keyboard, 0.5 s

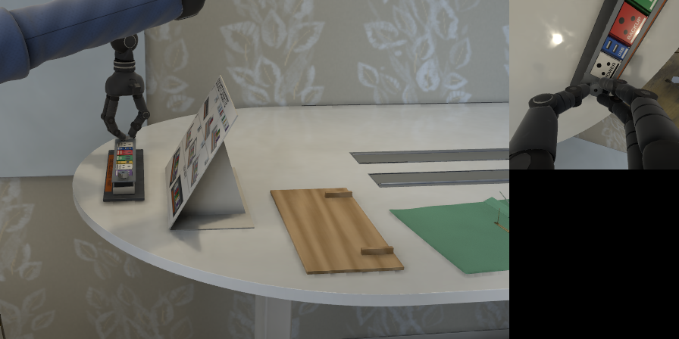R -355 603 2067, -1 100 0, -86 -1 -51, 13, tips 0 -19 176, 15 17 177, -15 16 177. Base. Camera 1728, 1 32 95, 100 -2 0

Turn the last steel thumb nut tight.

> s2 e47 x13
